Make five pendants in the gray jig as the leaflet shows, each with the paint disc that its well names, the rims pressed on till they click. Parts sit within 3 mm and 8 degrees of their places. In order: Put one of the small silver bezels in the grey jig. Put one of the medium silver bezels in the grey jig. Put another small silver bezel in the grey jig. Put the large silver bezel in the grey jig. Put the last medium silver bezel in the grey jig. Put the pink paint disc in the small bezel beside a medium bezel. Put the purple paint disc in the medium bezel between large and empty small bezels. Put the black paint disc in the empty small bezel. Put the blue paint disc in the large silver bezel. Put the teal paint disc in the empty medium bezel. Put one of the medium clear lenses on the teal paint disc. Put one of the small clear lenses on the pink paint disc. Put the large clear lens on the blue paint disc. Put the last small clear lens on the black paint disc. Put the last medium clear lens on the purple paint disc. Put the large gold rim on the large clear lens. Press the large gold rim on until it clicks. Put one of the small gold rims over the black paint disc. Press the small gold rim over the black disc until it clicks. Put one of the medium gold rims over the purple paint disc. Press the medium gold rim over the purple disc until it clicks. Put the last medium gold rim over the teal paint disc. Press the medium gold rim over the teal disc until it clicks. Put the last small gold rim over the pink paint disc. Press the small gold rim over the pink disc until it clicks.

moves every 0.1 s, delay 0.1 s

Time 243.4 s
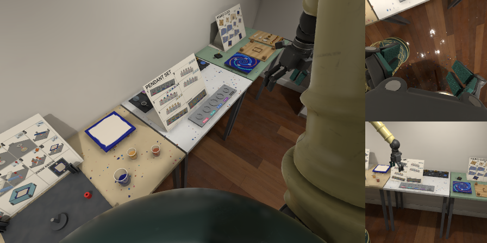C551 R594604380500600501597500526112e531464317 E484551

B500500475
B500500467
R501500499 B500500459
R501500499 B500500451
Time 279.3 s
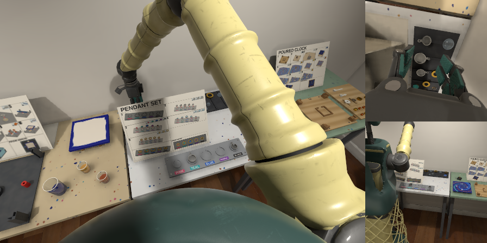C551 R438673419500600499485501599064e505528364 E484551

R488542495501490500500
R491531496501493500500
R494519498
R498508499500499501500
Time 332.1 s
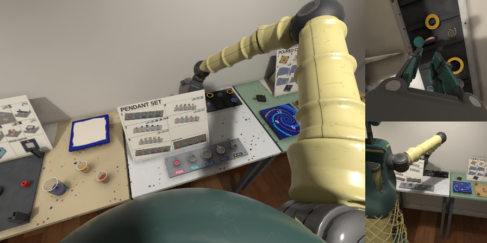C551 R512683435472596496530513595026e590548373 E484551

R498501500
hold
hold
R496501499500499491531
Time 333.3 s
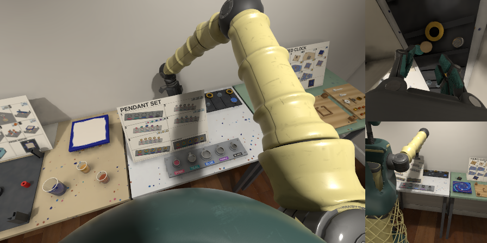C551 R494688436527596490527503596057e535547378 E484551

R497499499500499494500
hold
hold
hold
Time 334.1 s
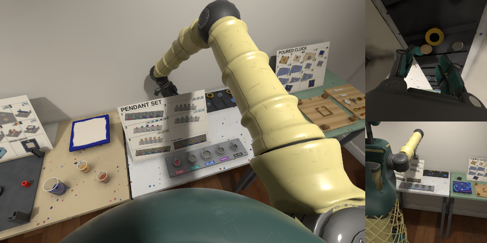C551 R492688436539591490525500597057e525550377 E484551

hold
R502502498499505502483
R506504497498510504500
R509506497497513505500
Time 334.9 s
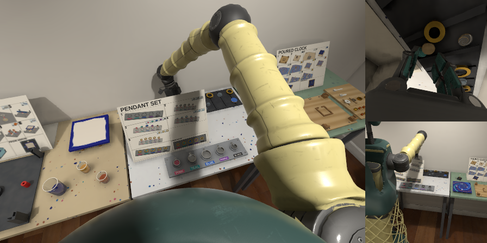C551 R495691434529593480542506590040e534553379 E484551

R502509498
R502507499
R502505499
hold
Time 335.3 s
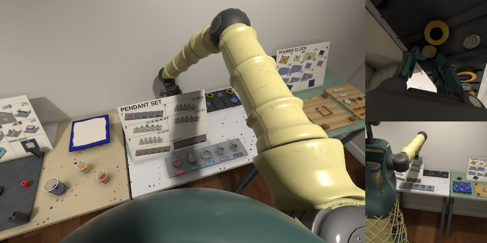C551 R497695433529593479543507590040e534556379 E484551

hold
R500499500500500500487
hold
hold
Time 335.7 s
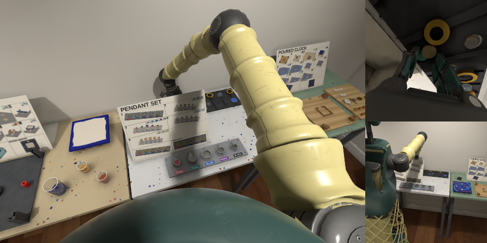C551 R497696433529593479543507590036e534556380 E484551

hold
hold
hold
hold
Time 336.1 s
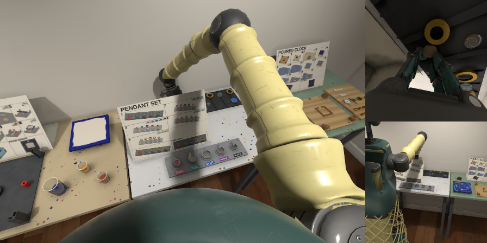C551 R497695433529594479543507590028e534556380 E484551

hold
R500502502
R499502503
R499502505500496499500
R499503507500492499500
R500503508500487500500
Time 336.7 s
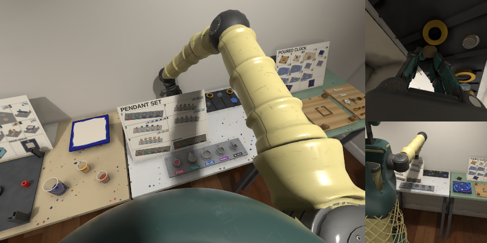C551 R496695435530593480539507592028e533557380 E484551

R501503509500483500500
R501503509500481500500
R500503509500481500500e500501500
R500503508500481500500
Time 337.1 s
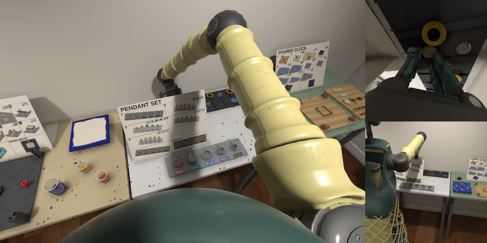C551 R497695438534593488516507598028e532556380 E484551

R501503508500481500500
R501503508501482500500
R501502508501483500500
R500502506500486500500
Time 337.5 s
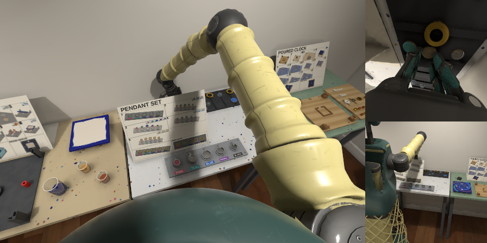C551 R497696441535594497492506600028e532556380 E484551

R500502504500489500500
R500501502
hold
hold
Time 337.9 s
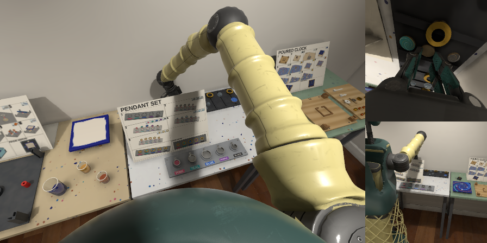C551 R497696443535594502477506597028e532555379 E484551

hold
R500500500
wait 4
R500501500
R499503500
R499503502
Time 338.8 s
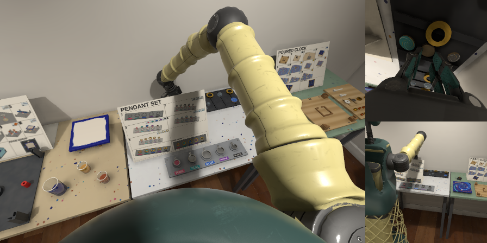C551 R498696443535594502477506597028e532555379 E484551

R498503503
R497503504
R496503505
R497503505
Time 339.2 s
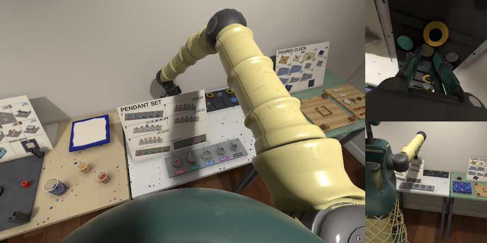C551 R497696444535594502477507597028e531556379 E484551

R498503504
hold
hold
R500499500
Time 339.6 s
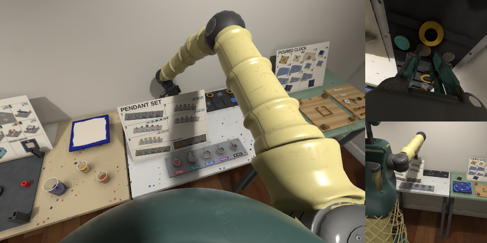C551 R496696445535594502477507597028e531557379 E484551

R500495500
R500494500
R500494499500500501522
R498493498499500507500
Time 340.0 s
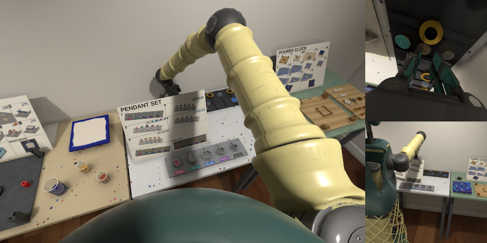C551 R496695445535594503477506597028e531555379 E484551

R496492497498499513500
R494494494498499516500
R493496493498499516500
R493497494498498516500e541501502
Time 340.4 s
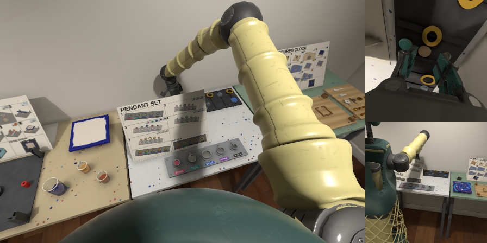C551 R494692443518598501475504597049e541552380 E484551

R494498497499498516500e542506502
R497499499499499511500
hold
R499499499
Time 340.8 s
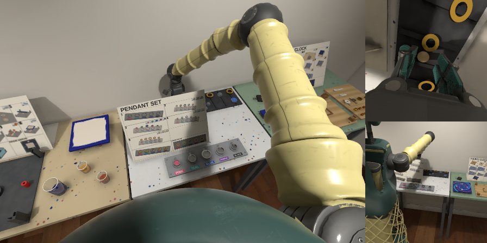C551 R492691442500600500473500596049e555553380 E484551

hold
hold
hold
hold
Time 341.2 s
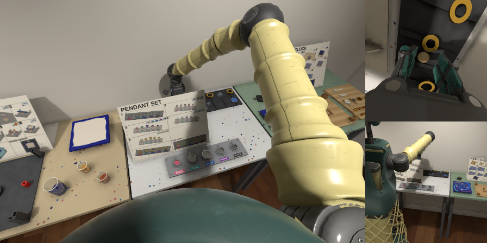C551 R492691442500600500473500596049e556553380 E484551

hold
hold
hold
R503503501500500500474
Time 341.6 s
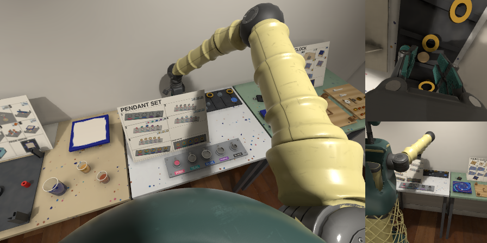C551 R492691442500600500473500596049e556553380 E484551

R506506502
R505509502
R502509501
R500508499
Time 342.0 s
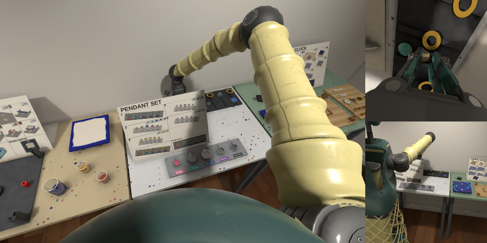C551 R494695443500600499473500596023e556555380 E484551

R499505499
R497503499
R496501499
R495500499
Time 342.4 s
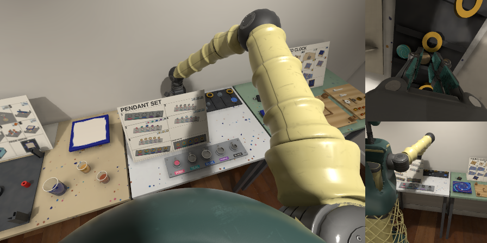C551 R493696443500600500473500596023e555556380 E484551

R494499498
hold
R498499499500500500520
R500500499
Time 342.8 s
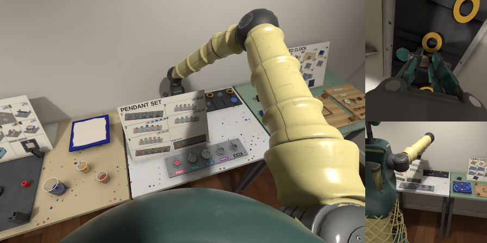C551 R492696442500600500473500596023e554556381 E484551

R501500498
R501502498
R500504499
R500505500
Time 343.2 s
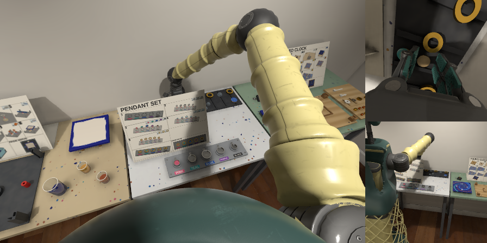C551 R492697442500600500473500596043e554556381 E484551

R500504500
hold
R500501499
R500500500501500500484
